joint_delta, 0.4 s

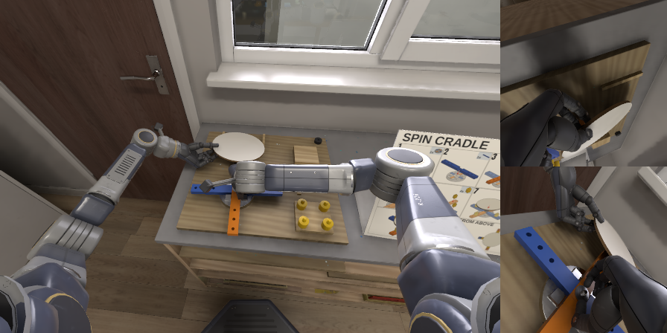R joints 14 74 -99 95 37 -71 77, 483 44 49, 0 0 -100, 97 25 0, 12, tips 17 27 106, 17 65 108, 6 44 68, -10 42 60, -22 40 55. L joints 40 55 -64 56 100 -66 105, 639 130 90, 34 -94 5, -1 5 100, 0, tips 15 -40 124, 23 -56 125, 1 -54 123, -10 -43 56, -22 -42 51. Torso joints 607. Base. Head 0 50. Camera 112 1 604, 65 0 -76, 0 -100 0

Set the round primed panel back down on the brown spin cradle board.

R500502503501502498499509t499494500i499508500m500499504r500500502l500500502 L500499501500501500499499t500472486i499511496m504510495r500500500l500500500 B500500500
